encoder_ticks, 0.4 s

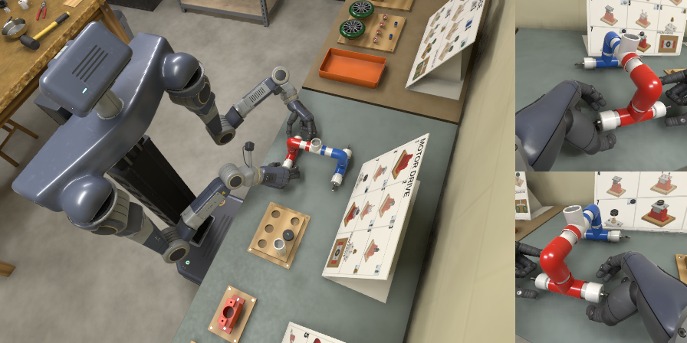R joints -31 14 -33 94 -13 -55 82, 359 226 25, -2 69 -72, 100 4 1, 50, tips 15 14 124, 24 79 125, 6 79 125, -10 41 66, -21 39 59. L joints 92 15 -35 94 65 -103 -21, 352 357 24, 4 -69 -73, -100 -6 1, 51, tips 15 -14 124, 24 -79 125, 6 -80 126, -10 -41 65, -21 -39 60. Torso joints 557. Base. Camera 677 -275 1072, -34 37 -87, 89 43 -16
1694,2205,1675,3123,1897,1426,2985,50,15,14,124,24,79,125,6,79,125,-10,41,66,-21,39,59,3094,2214,1654,3121,2785,876,1804,51,15,-14,124,24,-79,125,6,-80,126,-10,-41,65,-21,-39,60,557,0,0,2048

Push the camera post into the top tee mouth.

1771,2171,1708,3282,1979,1295,2816,50,16,13,124,24,79,125,7,80,125,-10,41,66,-21,39,59,3075,2305,1676,3200,2869,818,1894,50,15,-14,124,24,-80,125,6,-80,126,-10,-40,66,-21,-39,59,557,0,0,2048
